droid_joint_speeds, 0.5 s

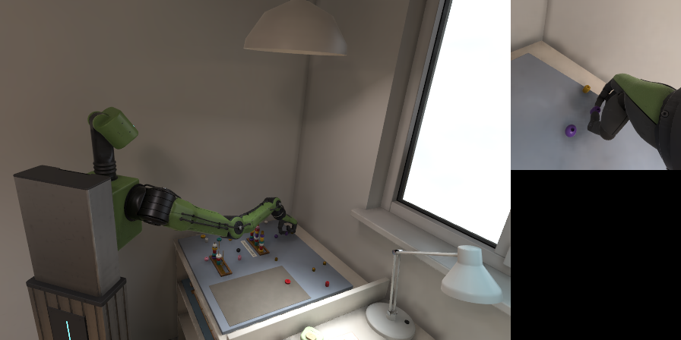R joints 49 31 44 -64 33, 648 -539 801, 2 -2 -100, 62 -78 3, 3, tips 18 33 106, 19 59 108, 7 44 68, -10 40 61. Torso joints 614. Base. Camera -731 -674 1624, 92 22 -33, 25 -97 7

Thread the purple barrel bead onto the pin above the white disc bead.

[0.01, 0.00, -0.01, 0.01, 0.00, 0.99, 0.000, 0.000, 0.000, 0.000, 0.000, 0.000, 0.000, 0.000, 0.000, 0.000, 0.002, -0.003, 0.010, 0.000, 0.000, 0.000]
